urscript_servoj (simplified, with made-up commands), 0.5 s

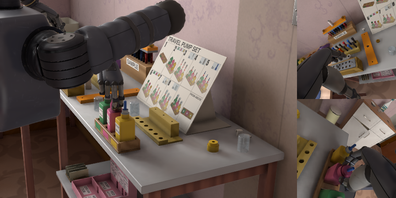R joints 101 1 -108 95 -62 104 28, 375 -17 937, 0 0 -100, -47 -88 0, 26, tips 15 26 124, 23 69 125, 5 67 125, -10 41 57, -22 41 52. L joints 1 73 34 130 77 -96 29, 397 395 1081, 0 0 -100, -100 0 0, 96, tips 15 12 123, 21 -106 124, 4 -106 125, -13 -107 122, -28 -104 102. Torso joints 670. Base. Camera -428 -1013 1413, 65 68 -34, 73 -68 1
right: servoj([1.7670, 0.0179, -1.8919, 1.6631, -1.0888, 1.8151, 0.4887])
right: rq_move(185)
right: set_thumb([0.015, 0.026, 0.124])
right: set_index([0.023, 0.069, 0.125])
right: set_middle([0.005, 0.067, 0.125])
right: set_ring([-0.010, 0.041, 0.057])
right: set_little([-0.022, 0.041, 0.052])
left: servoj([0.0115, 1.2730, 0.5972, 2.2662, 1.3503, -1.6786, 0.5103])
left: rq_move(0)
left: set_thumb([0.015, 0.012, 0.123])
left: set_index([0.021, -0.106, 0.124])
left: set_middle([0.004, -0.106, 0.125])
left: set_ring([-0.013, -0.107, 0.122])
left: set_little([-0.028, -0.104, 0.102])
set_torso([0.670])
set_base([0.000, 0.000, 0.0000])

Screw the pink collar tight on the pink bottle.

right: servoj([1.7569, 0.0754, -1.9018, 1.6038, -0.9441, 1.7298, 0.7354])
right: rq_move(224)
right: set_thumb([0.021, 0.069, 0.104])
right: set_index([0.020, 0.046, 0.117])
right: set_middle([0.006, 0.046, 0.116])
right: set_ring([-0.011, 0.043, 0.055])
right: set_little([-0.022, 0.042, 0.051])
left: servoj([0.0105, 1.2699, 0.6001, 2.2660, 1.3497, -1.6808, 0.5078])
set_base([0.000, 0.000, 0.0001])
